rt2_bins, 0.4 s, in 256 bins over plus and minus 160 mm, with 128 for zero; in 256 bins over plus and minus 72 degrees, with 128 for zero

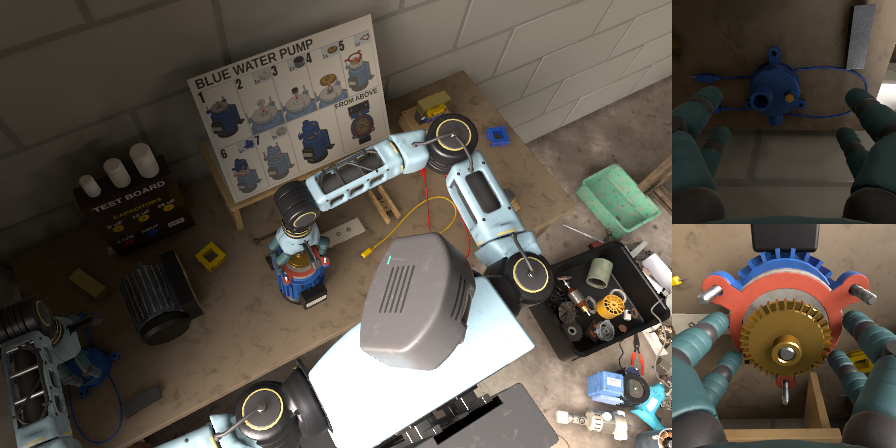R 381 37 969, 1 1 -100, 0 100 1, 86, tips 19 -50 131, 19 52 131, -19 46 131, -19 -45 131. L 400 519 958, 0 -1 -100, -100 1 0, 94, tips 18 55 131, 19 -55 131, -19 -55 131, -19 54 131. Base. Camera -33 219 2009, 38 -25 -89, -48 -87 4

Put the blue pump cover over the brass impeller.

0 128 128 130 128 128 128 39 128 125 128 128 129 128 128 133 128 128 123 128 138 146 87 128 128 128 41 128 128 128 128 128 128 128 128 128 128 128 128 128 128 128
